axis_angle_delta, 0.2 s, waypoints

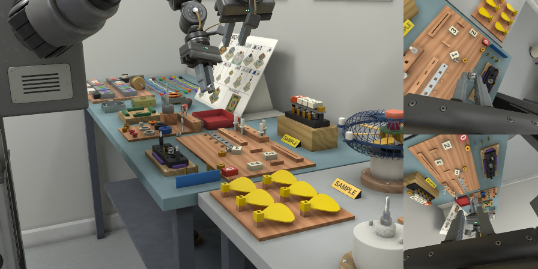R 459 -166 1172, 1 65 -76, -100 0 0, 27. L 459 39 1029, 0 -54 -84, -89 -38 24, 16. Base. Camera 69 -1175 1274, 28 92 -28, 95 -30 -3

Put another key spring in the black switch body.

right position: 0.1 3.3 -1.0; rotation: 1.00 0.04 0.00 1.9
left position: 0.1 -3.1 1.3; rotation: -0.43 -0.53 -0.73 17.2; gripper: 0.0
base: 0.0 0.0 0.0
